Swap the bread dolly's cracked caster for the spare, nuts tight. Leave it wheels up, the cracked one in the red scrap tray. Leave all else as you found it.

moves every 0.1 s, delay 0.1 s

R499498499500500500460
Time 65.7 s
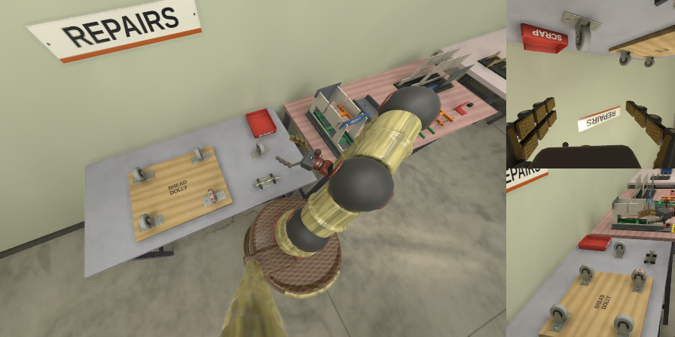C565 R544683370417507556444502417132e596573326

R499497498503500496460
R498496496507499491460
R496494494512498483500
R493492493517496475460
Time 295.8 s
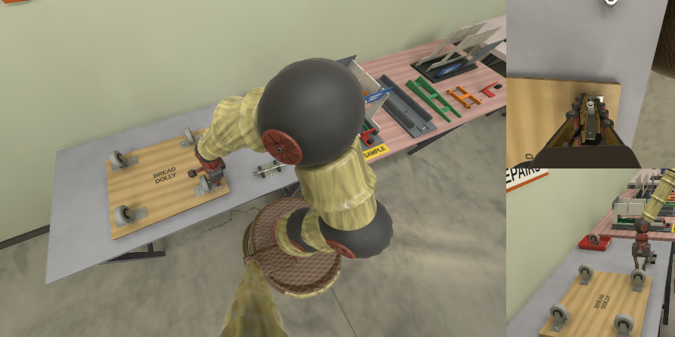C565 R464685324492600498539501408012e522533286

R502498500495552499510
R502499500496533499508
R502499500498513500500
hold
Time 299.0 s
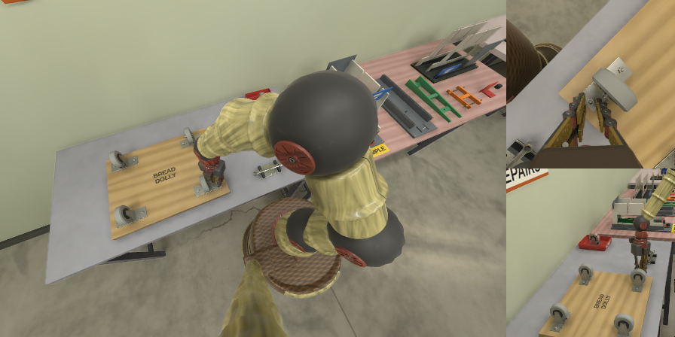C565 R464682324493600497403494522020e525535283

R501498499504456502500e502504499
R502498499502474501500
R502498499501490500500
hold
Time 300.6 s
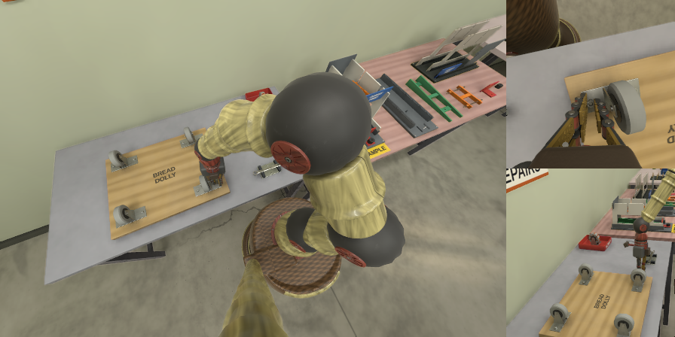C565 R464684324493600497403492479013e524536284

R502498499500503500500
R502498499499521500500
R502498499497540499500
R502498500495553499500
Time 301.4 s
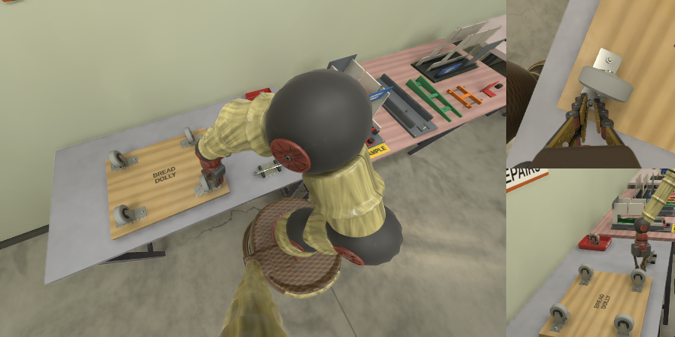C565 R464684324492600498432496573012e524535284

R501498499494561498500
R501498499494562499500
R501498499493561499500
R501498499493561499500
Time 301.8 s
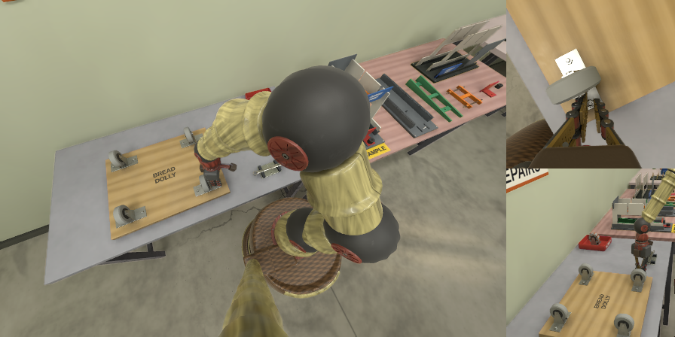C565 R464684324493600499513502599012e523534284

R501498499493561499500
R501498499494561500500
R501498499494561500500
R501498499494561500500
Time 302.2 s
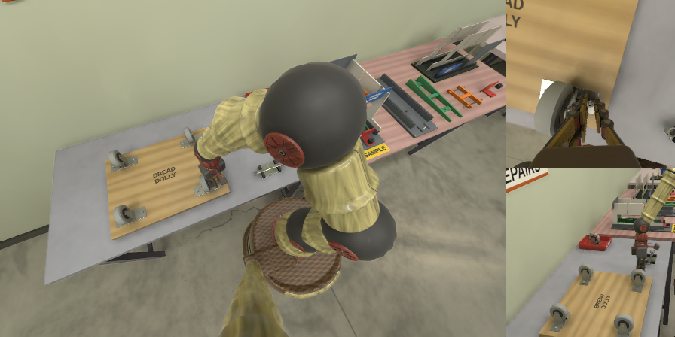C565 R464684323493600498584507553012e522534285

R501498499494561499500
R501498500494561499500
R501498500494561499500
R501498500495561499500
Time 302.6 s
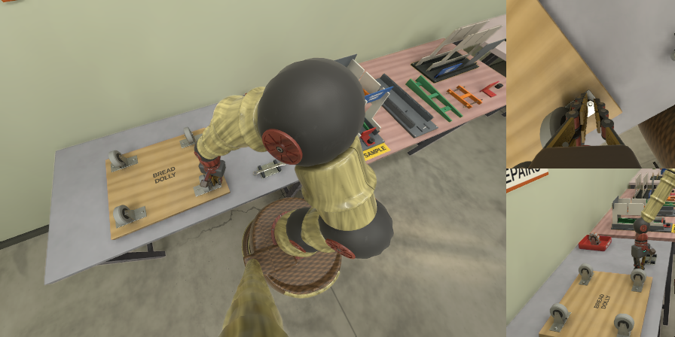C565 R464684324493600497595506469012e522533286

R501498500495561499500
R501498500494561499500
R501498500494560499500
R501498500494557499500
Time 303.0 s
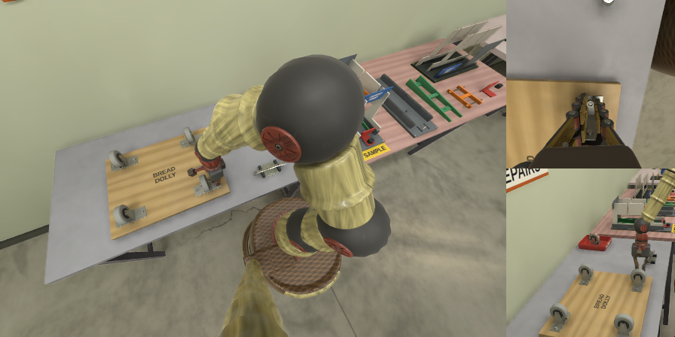C565 R464684324492600497536500407012e521533286

R501498500495550499510
R501498500497532499508
hold
hold
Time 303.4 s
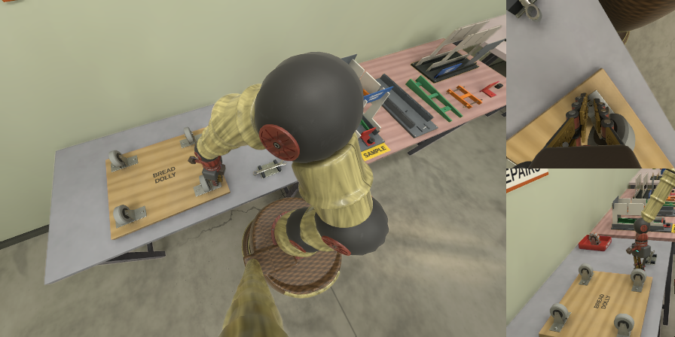C565 R464684324493600498478496402013e521532286

hold
hold
hold
R501494500500495501500
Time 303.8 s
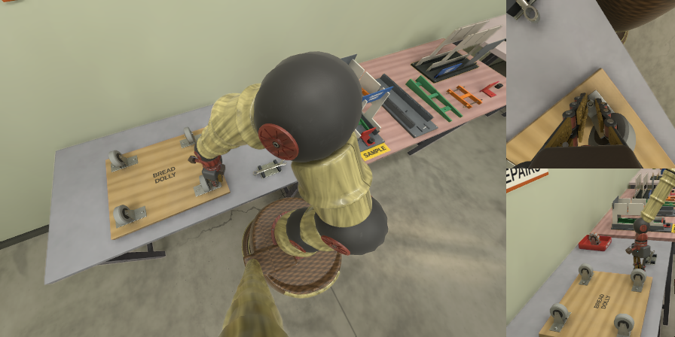C565 R464684324493600497478495403019e521532286

R502491500501487501500
R502490500503468501500
R501490501505450502500
R501490501506440503500
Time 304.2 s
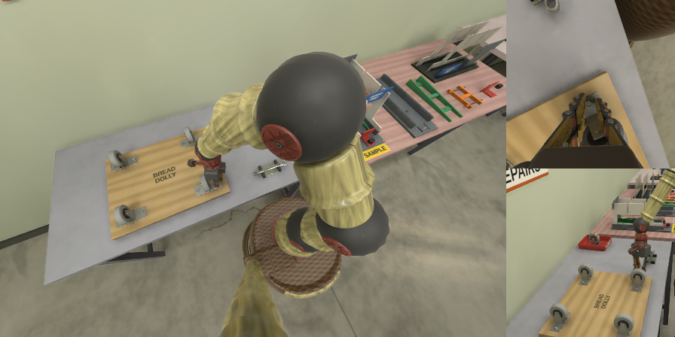C565 R465684323493600496509496400020e522532286

R501490501506439503500
R501491501506439503500
R503496499505439502500
R502501499505439501500
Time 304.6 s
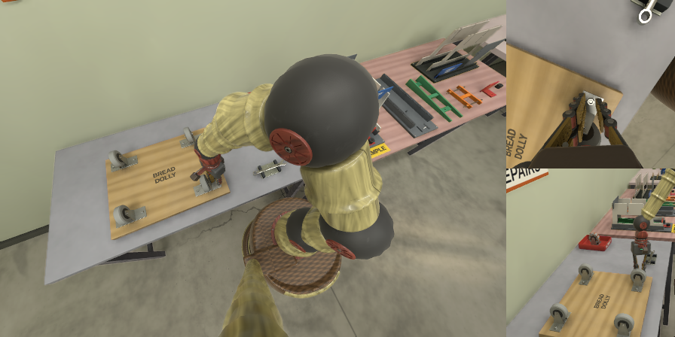C565 R464681324492600497582505443020e523532285

R500500500505439501500
R500499499505439502500
R501499498505439502500
R503498499506439502500
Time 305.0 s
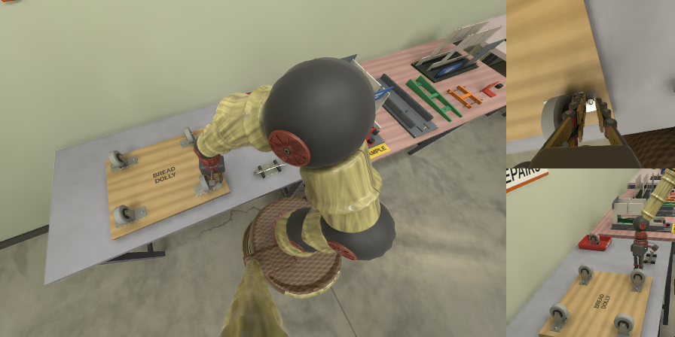C565 R464682324492600496596509527020e523532284

R503498500506439502500
R503499500505439501500
R502499499505439501500
R500499499505439502500
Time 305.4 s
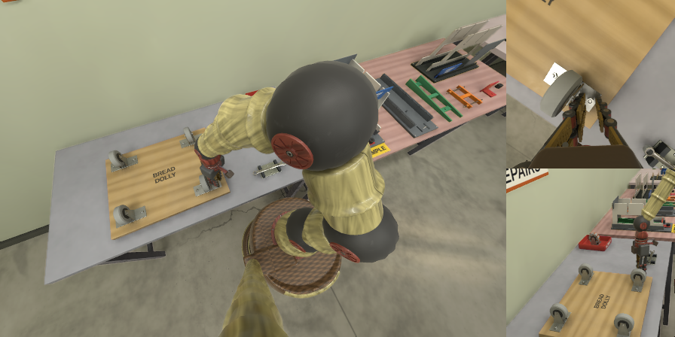C565 R464682324493600497540506592020e524533284

R499498499505439502500
R500498499505439502500
R501498499505439502500
R501499499506440502500
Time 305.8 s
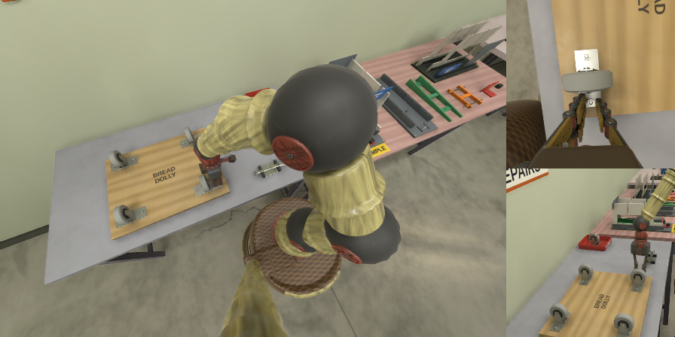C565 R464682324492600496455500589020e524534284

R501498499506440502500
R501498499505439502500
R501498499505440502500
R501499500505446502500
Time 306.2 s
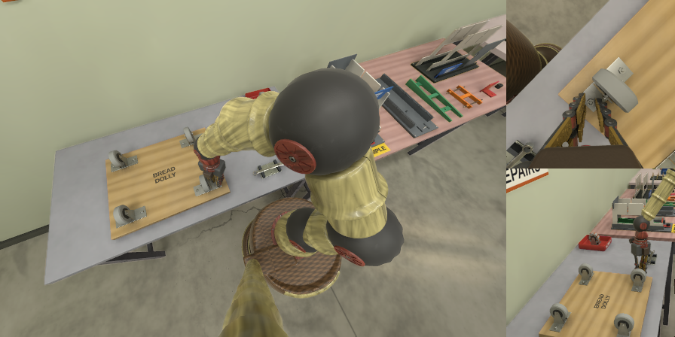C565 R464682324492600496403493522020e525534283

R501498500504456501500
R502498499502474500500
R502498499501490500500
R501499499
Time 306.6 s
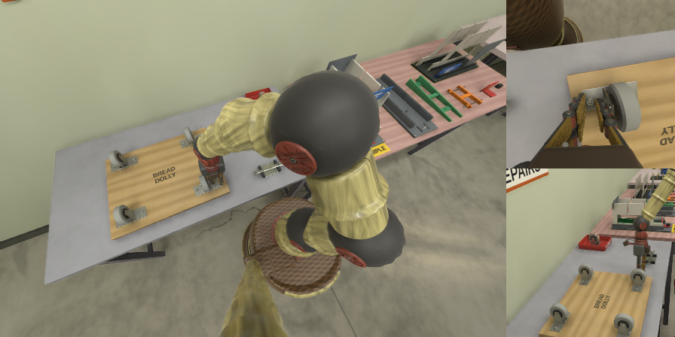C565 R464682324493600497405492470020e525535283

R501499499
hold
hold
R502498499499514500500
R502498499497529500500
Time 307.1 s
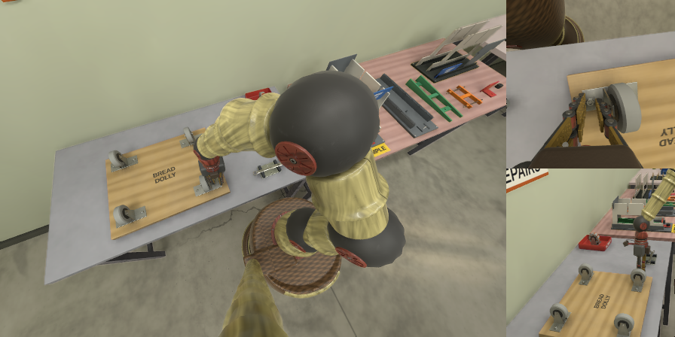C565 R464682324493600497404492472020e525535283

R502498500497536500500
R502499500497533499500
R501503500498521499500
R501507500499508500480
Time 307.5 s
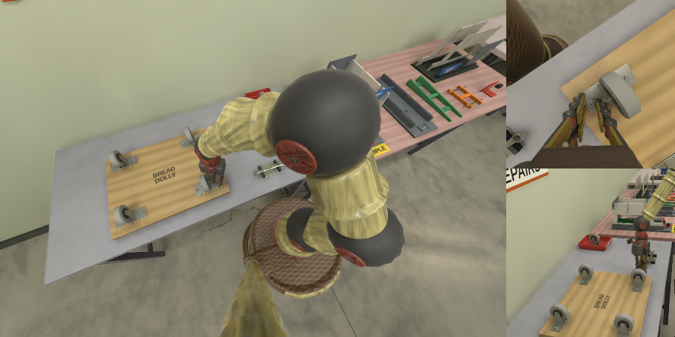C565 R464682324492600496402493518020e525534283

R501505499
hold
R501498499501500500500
hold
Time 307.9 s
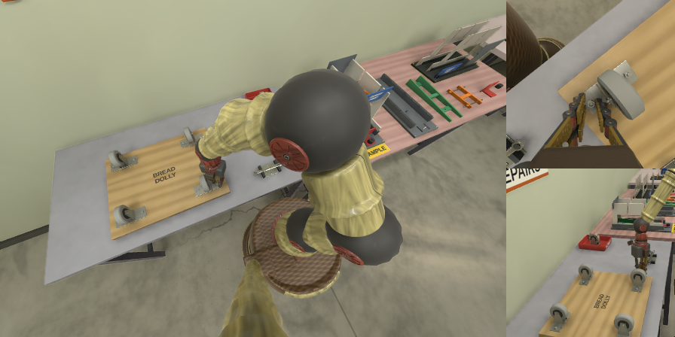C565 R464684323492600496403493521020e524535284

hold
hold
hold
hold
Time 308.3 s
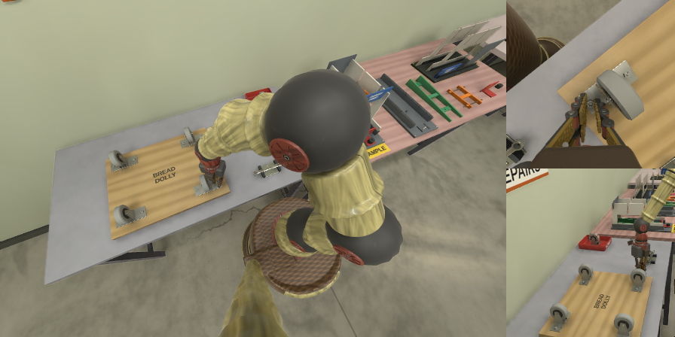C565 R464684324492600497403493521013e524535284

hold
R502498499499503500500
R502498499498521500500
R502498499497541499500
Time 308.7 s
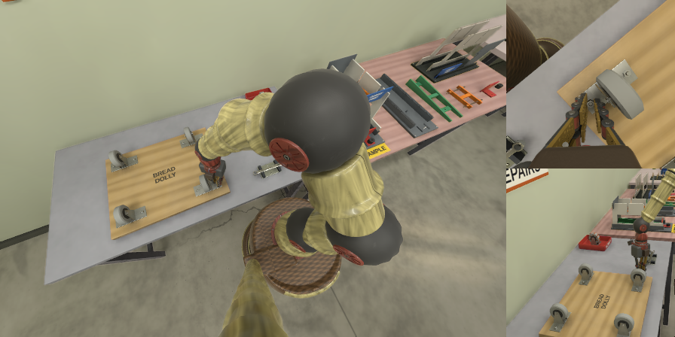C565 R464684324492600497404493526013e524535284

R502498499495554498500
R502498499494559498500
R502498499494561498500
R502498499494561498500
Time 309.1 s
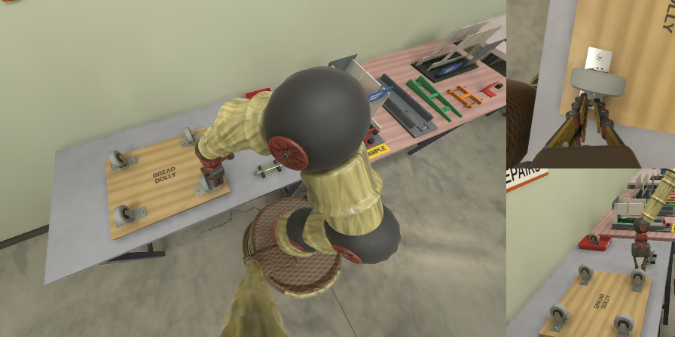C565 R464684324492600497449498586013e524534284

R502498499494561498500
R502498499494561498500
R502498499494561499500
R502498499493561499500
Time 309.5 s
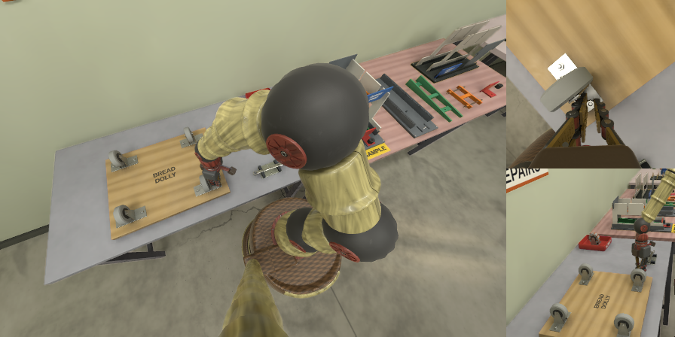C565 R464684324492600498533504594012e523534285

R502498499493561499500
R502498499494562499500
R502498499494561499500
R502498499494561499500
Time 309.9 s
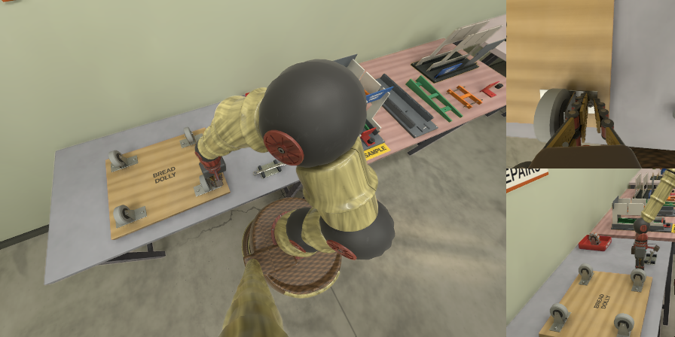C565 R464684324492600498594508534012e522533285

R502498499494561499500
R502498499494561499500
R502498499494561498500
R502498499494561498500
